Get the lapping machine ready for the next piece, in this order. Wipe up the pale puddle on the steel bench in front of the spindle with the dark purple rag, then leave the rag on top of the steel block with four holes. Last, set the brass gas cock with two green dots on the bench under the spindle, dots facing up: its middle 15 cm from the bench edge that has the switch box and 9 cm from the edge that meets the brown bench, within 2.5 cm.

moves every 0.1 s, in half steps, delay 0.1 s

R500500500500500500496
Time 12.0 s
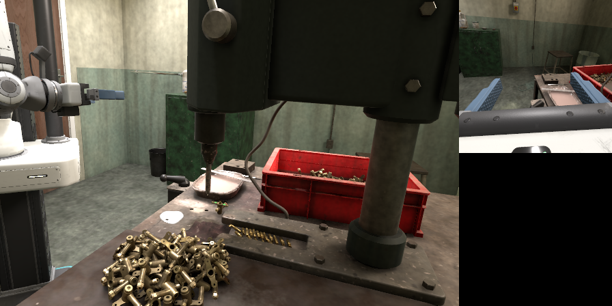C516 R420522448554507584584484448110e356439434

R507508495499504504500
R519520485497508508489
R531536472494514515500
R540548462491522521492
R547554457488526522500
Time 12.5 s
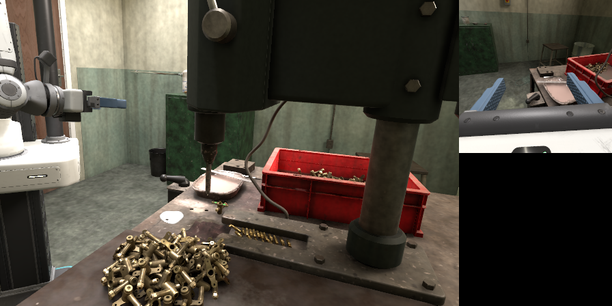C516 R426530443561516578579490440091e358440432

R549556455488526522493
R550558453488526524500
R548558453488526524493
R546558452488526524500
R546558452488526524492
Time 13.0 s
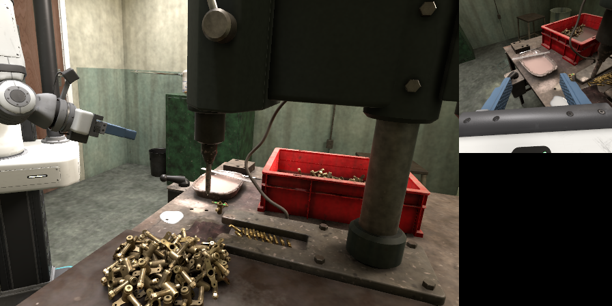C516 R439545431571538560565499424077e364443430

R546558452488526524500
R546558452488526524493
R546558452488528524500
R544558452488528524492
R546558452488526524500
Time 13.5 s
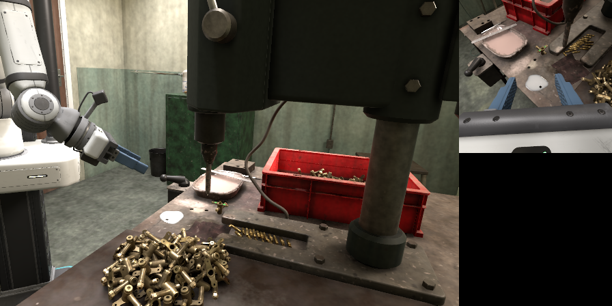C516 R452561418571559537545502411053e371448428

R550560453490526525495
R555560458490524523500
R560560465489522521497
R563558475491518517500
R565554486494514511500
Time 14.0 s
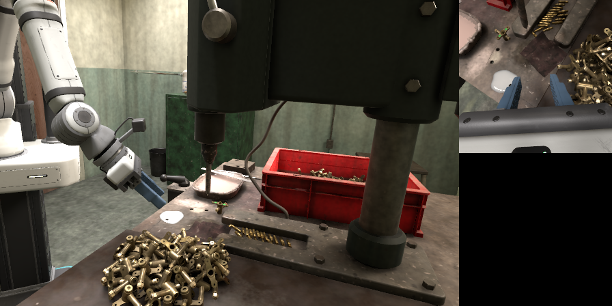C516 R467577408563575518525501403045e385457427

R565548496495508505500
R564542506497504504500
R555534509
R543526509
R527514506
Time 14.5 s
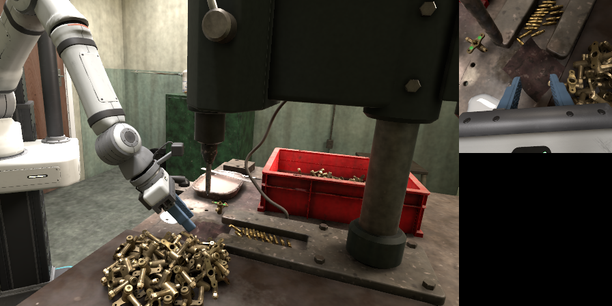C516 R482588409561578514521500402045e396468427

R512504502
R502500500
hold
hold
R502502500
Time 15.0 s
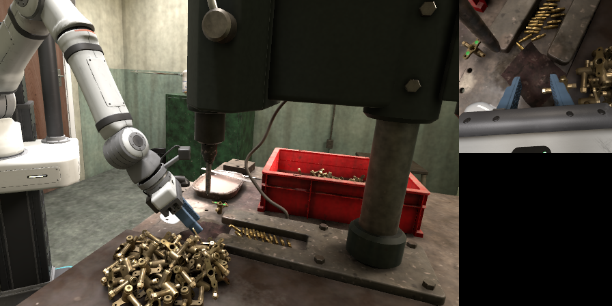C516 R484589409561578514521500402045e397469428

R504504501
R506508501
R504510501
R502510500
R500510500
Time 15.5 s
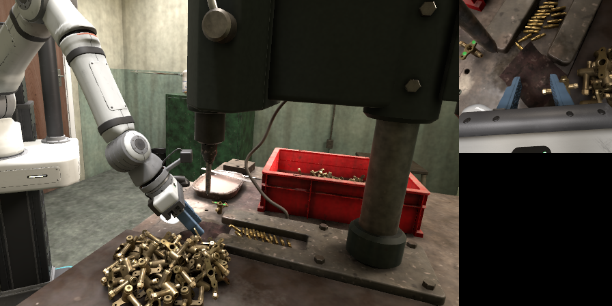C516 R485591409561578514521500402045e399471427

R500512500
R500500500
hold
hold
hold
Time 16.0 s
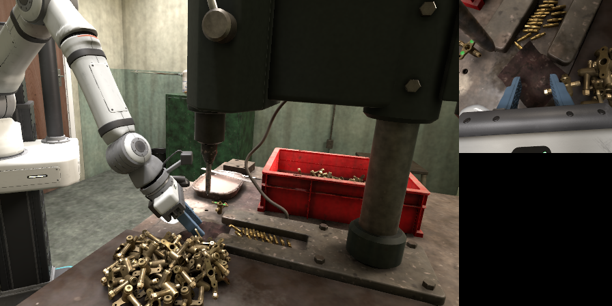C516 R485591409562578514521500402045e399471427

hold
hold
R498498502500500500496
R498500502
R500502500500500500460
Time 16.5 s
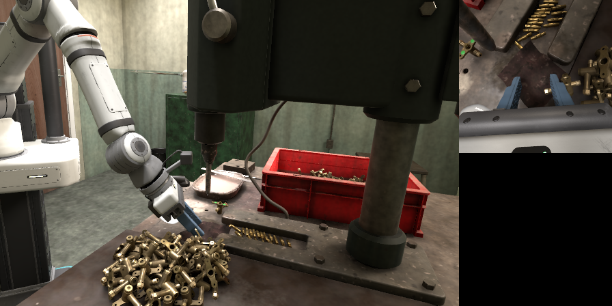C516 R484591409561578514521500402041e399471427

R500502500500500500460
hold
hold
hold
hold
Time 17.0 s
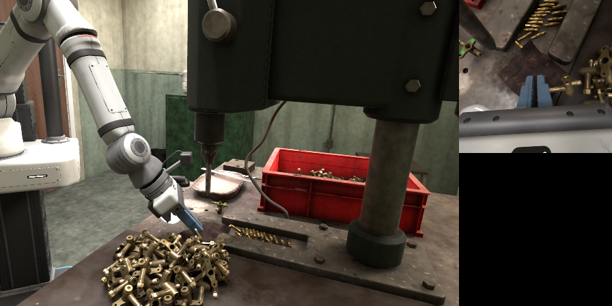C516 R485592409561578514521500402000e399471427

hold
hold
R485494506500504502500
R472486512501508506500
R466482513498518512500
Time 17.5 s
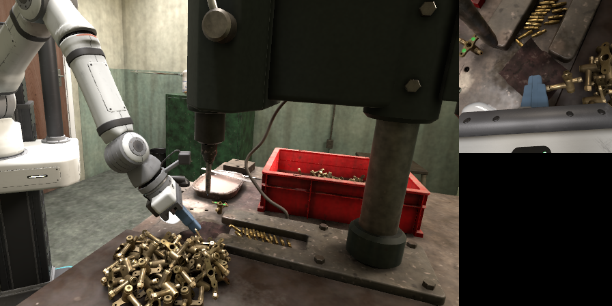C516 R482590410560579512518501402000e397469428

R468486511498526516500
R470490510496532516500
R472490508494534513507
R475492506494534511500
R479494505492534511509
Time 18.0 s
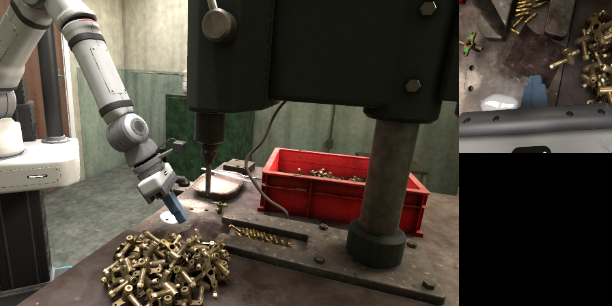C516 R474587412551586493490497400000e394461437

R482498501491534509500
R484498500489534506505
R486502498489534504500
R490502496488534500505
R494502497486534498500
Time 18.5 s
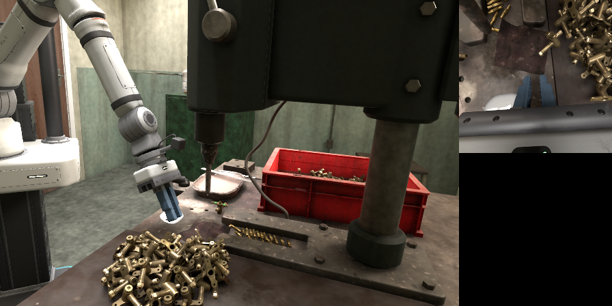C516 R470587412540586470460487409018e396459445

R497500495486534496504
R499502494485534494500
R503502492485534492500
R505502491483532489500
R508504489483530489500
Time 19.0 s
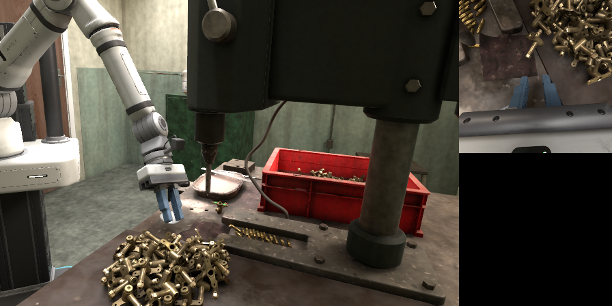C516 R470587410533578447434480428022e401463451

R512504490484528487500
R513504492484528485503
R517502493483526481500
R518500491483524481500
R520500491483524479500
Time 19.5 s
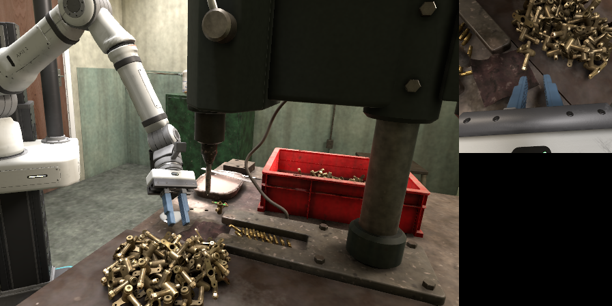C516 R474588408528564429415481450025e408471455

R522500491483522477500
R524500492483520477500
R524500492483518477500
R519498495487514482500
R515498496492510487500
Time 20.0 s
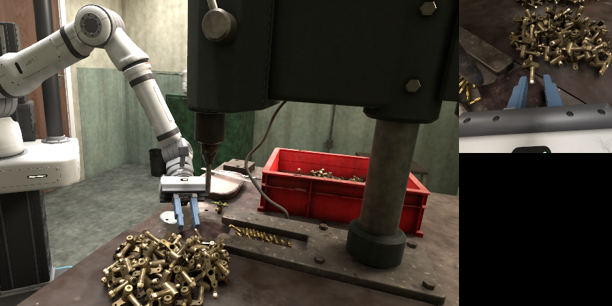C516 R480588405525548416406493468025e415481458

R507498497495506491500
hold
hold
hold
R500500498500500500497
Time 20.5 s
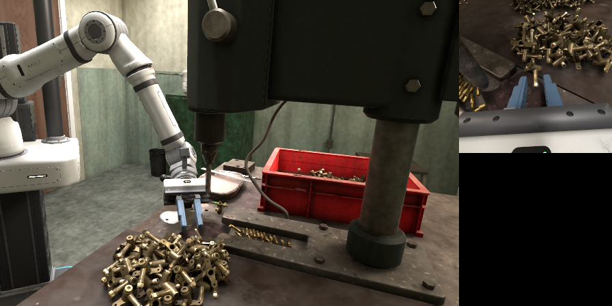C516 R481588405525545414404497471025e416483459

R503504494
R503506492502500502500
R504508490502502502497
R502506490502502500497
R502506490
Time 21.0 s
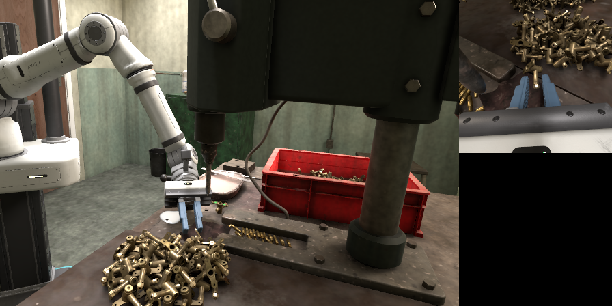C516 R481590403524546415404496471019e417485457

R501506492
R503508492
R503508492
R502508490
R501506492
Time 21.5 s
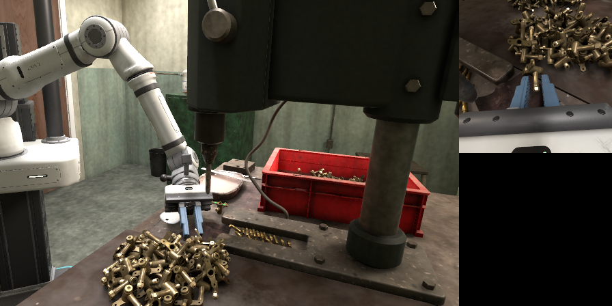C516 R482592401524546415404496471019e417486456

hold
hold
R500500500500500500497
hold
hold
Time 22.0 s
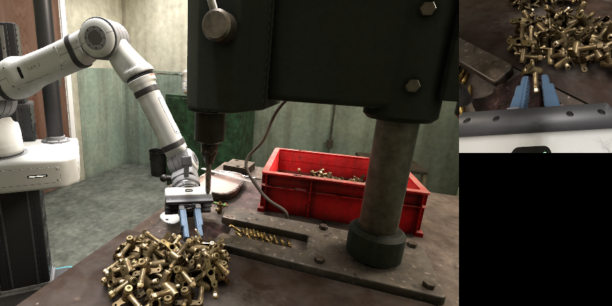C516 R482592400524547415404496471017e418487455

R500498500500500500497
hold
R500500500500500500497
R500500500
R500500500500500500497
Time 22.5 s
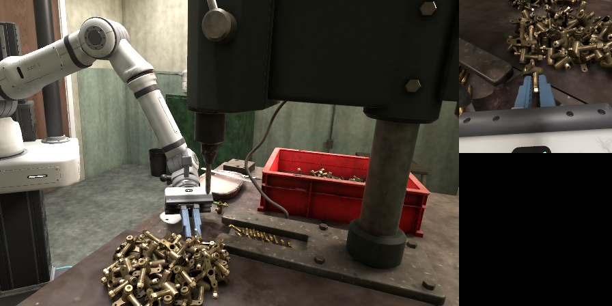C516 R482592400524547415404496471011e418487455

hold
hold
hold
hold
R484494510501498504500
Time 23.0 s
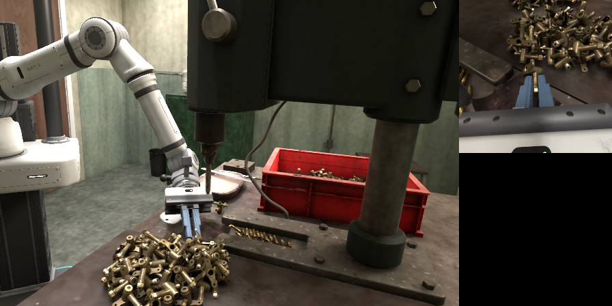C516 R482592400524547415404496471008e418487455

R466488521501496506500
R457482528505496507500
R458480526513496506500
R469482517524498502500
R480486509531498497500
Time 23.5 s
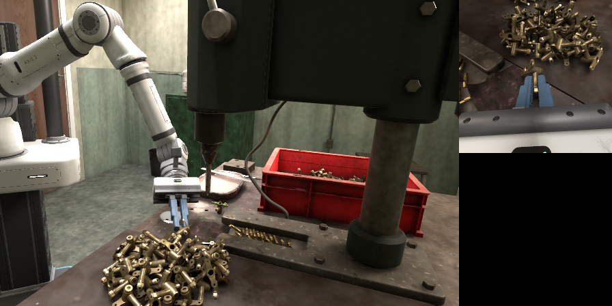C516 R473588406524556421406495468008e411475457

R491490505533498493500
R495488503536500491500
R496488501536500489500
R498488500534500487500
R500490498534500487500
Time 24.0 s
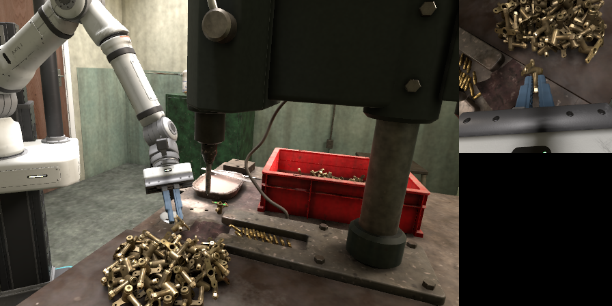C516 R471585407531575442406514468008e402464451

R503490496534500487500
R503490494533502485500
R503492494533502485500
R505492495533502483500
R505492493531502483500
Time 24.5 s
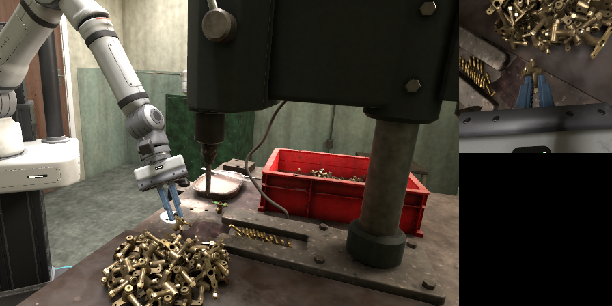C516 R472583406541585466409535477008e395459443

R505492493531502483500
R507492491531502483500
R507494491531502481500
R507496491531504481500
R507496491528504478500
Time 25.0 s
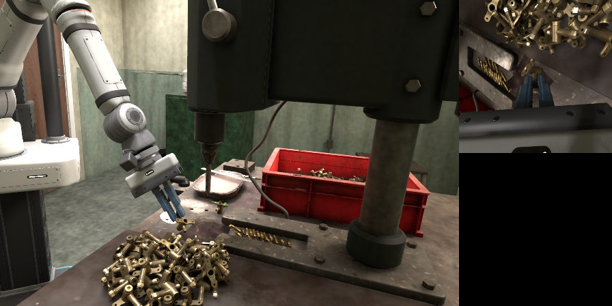C516 R474582403555583490416554493008e391459434

R507496491524504475500
R505498491520506473500
R505500491517508470500
R507500491511510469500
R507502491505512468500
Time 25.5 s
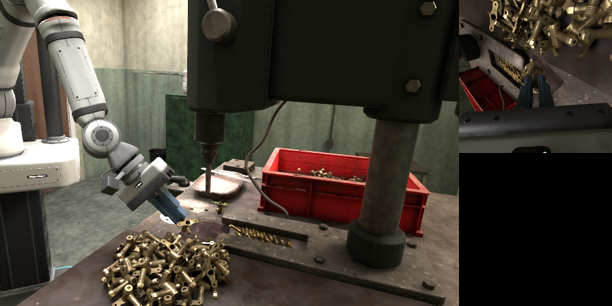C516 R476581401574567499433574509008e391463427

R507502493498514471500
R505504491494516475500
R504506490493514481500
R502506490494510487500
R501504494
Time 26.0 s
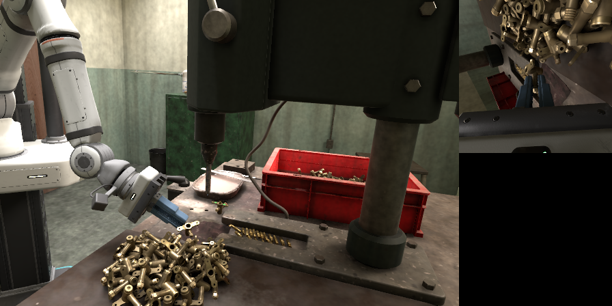C516 R477583398585551487451586512008e395468425

R500500498498502498500
hold
hold
R500500500
R498504498498504498500
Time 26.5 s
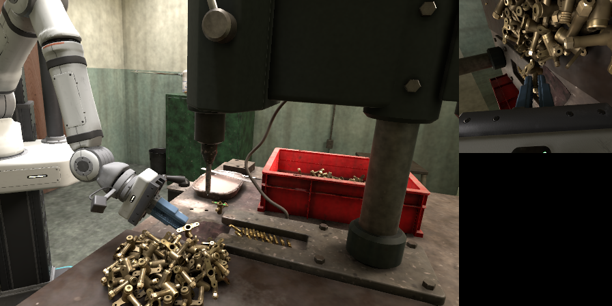C516 R478583398586550486452587512008e395468425

R499506496497506493500
R499506494495506493500
R499506494497506495500
R501506496498506500500
R501504496500504502500
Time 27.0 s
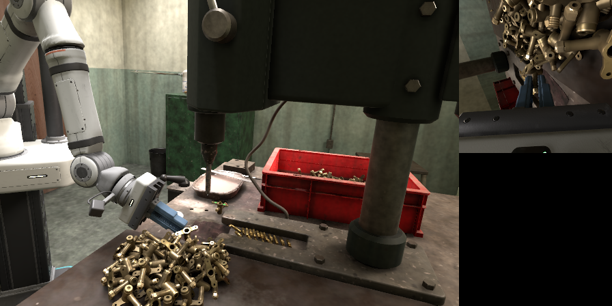C516 R477585397586546480455589512008e397471425

R501504494501502504500
R499502492505500507500
R501502494506498511500
R501500494506498513500
R499500494504498511500
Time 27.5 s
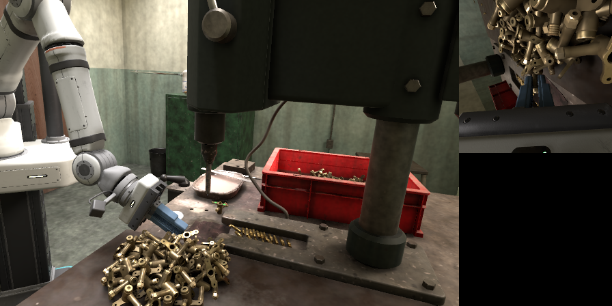C516 R478586395583554482449584515008e396469425

R499500494505498509500
R501502496501500508500
R500502500498504510500
hold
hold
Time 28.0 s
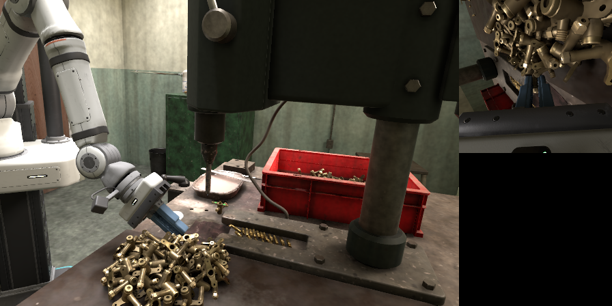C516 R478586395578560482442580517008e395468426

hold
hold
R500498500500500500511
hold
hold
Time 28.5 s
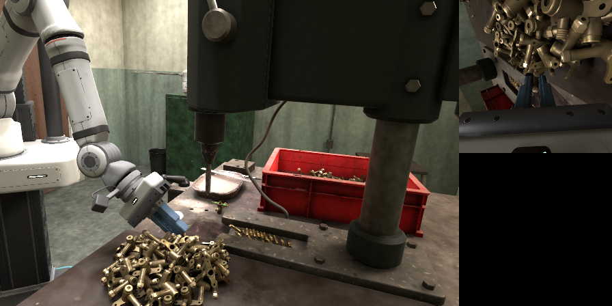C516 R478586394578560482442580517019e395468426

hold
hold
hold
R486492510
R475482518498498500500
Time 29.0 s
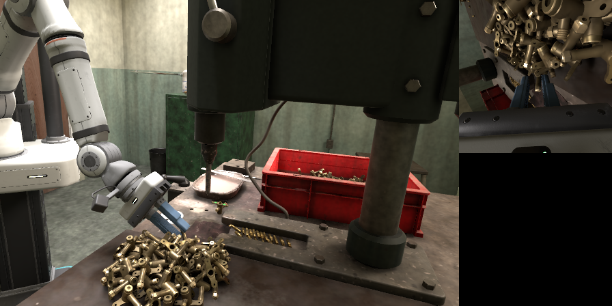C516 R477586395578560482442580517019e395467426

R476480523490490502500
R484488522483482505503
R493496521479476507500
R497498518475474506504
R500500516475474506500
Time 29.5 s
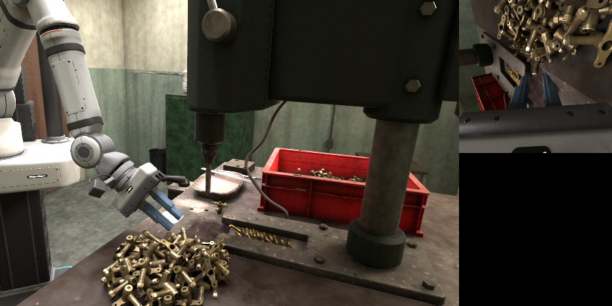C516 R473583400578561485438578494023e392463429

R501500516475474506500
R501500516474472508500
R502500514474472508504
R502500514475474506500
R504502515475474506500
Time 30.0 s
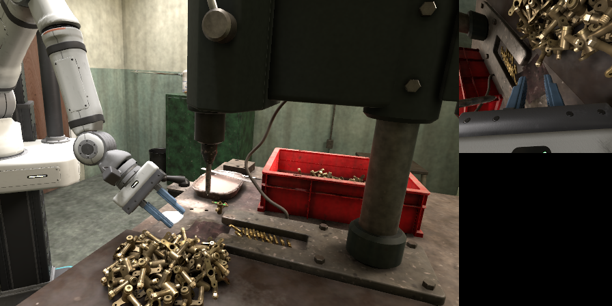C516 R473583404577563490439569461027e392462430

R504502515475474506500
R504502513475474506505
R504500511475472506500
R504500511476472508500
R505502509476474508500
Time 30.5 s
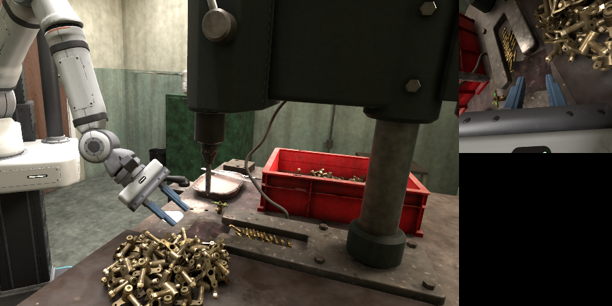C516 R474583408575566495449553432032e392462431

R506502511475474506505
R506504511475474506500
R507504509475474506503
R509504507475474506500
R511504508474474508503
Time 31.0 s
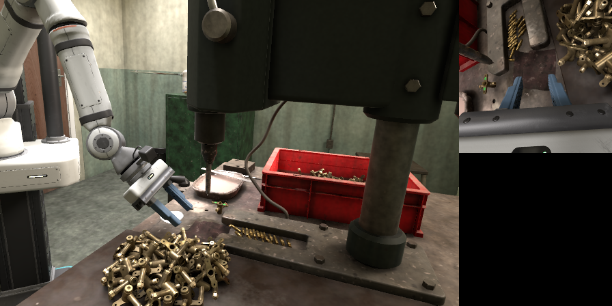C516 R476584410572569497465532412040e393462432

R513506506474472508500
R515508506475472506500
R521512505475474506500
R526516504477474506500
R528518502479478507500
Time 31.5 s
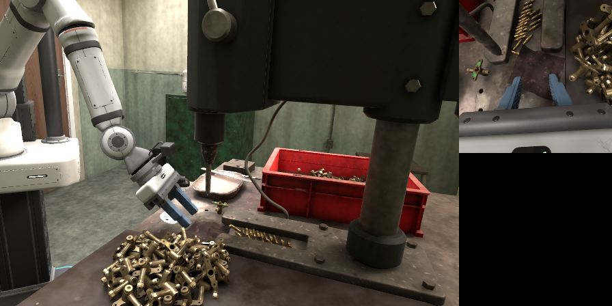C516 R481587412568573498488508401043e397465433

R526520500483482505500
R518512501490490502500
hold
hold
hold
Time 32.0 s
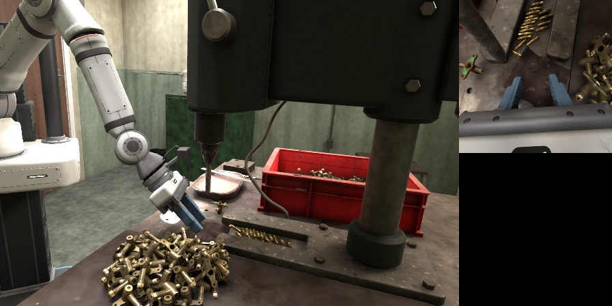C516 R485590412567574497496500400043e399468434

hold
R504502501
R506506499
R506510499
R502510500
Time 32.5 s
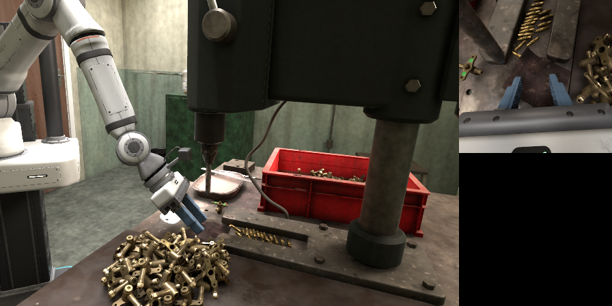C516 R486591412567574497496500400043e400469433

R500510502
R498512500
R500512500
R500510500
R500500500
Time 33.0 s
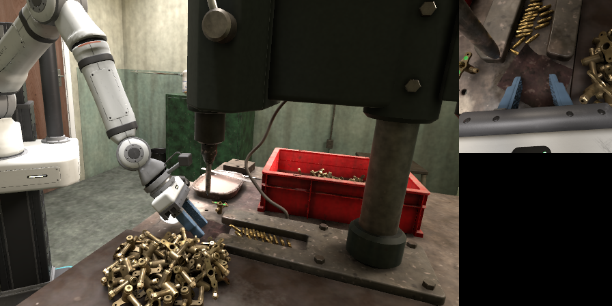C516 R486593412567574497496500400043e402471433

hold
R500500500
hold
hold
hold
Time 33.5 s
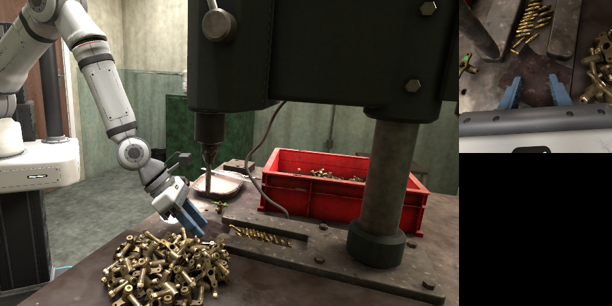C516 R486593412567574497496500400043e401471433

R500500502500500500497
R500502500500500500490
R500502500500500500490
R500502500500500500490
R500502500500500500490
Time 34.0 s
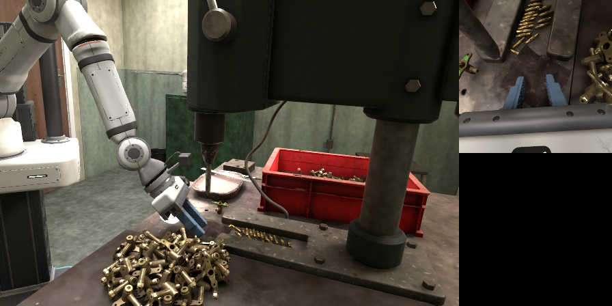C516 R486593412567574497496500400031e401471433

R500502500500500500490
R498502500500500500490
R498502500500500500490
R500502500500500502493
R500502500500500502494
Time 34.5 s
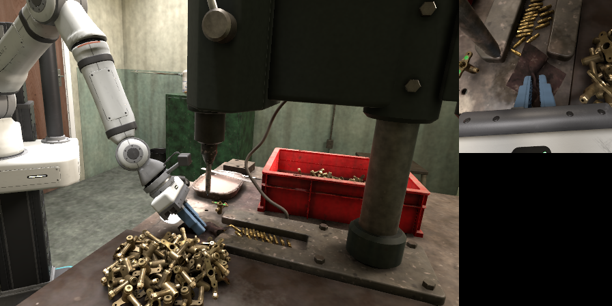C516 R486593412567574497496500400003e401471433

hold
hold
hold
hold
hold
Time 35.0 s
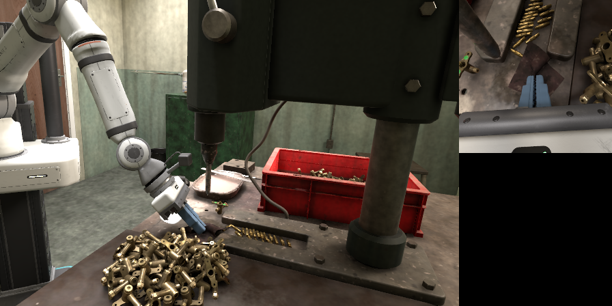C516 R486593412567574497496500400002e401471433

hold
hold
hold
hold
hold
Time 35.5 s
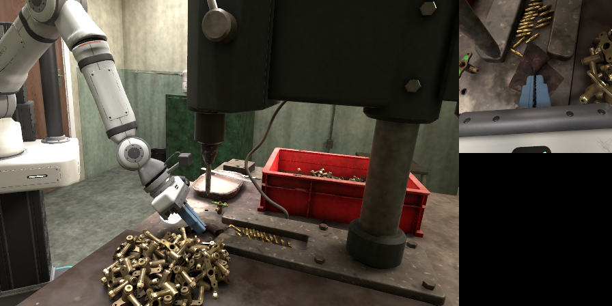C516 R486593412567574497496500400002e401471433

hold
hold
hold
hold
hold
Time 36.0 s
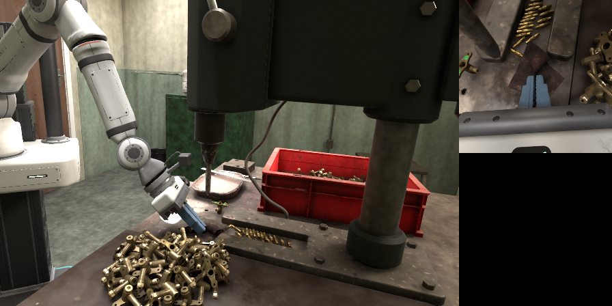C516 R486593412567574497496500400002e401471433

hold
hold
hold
hold
hold
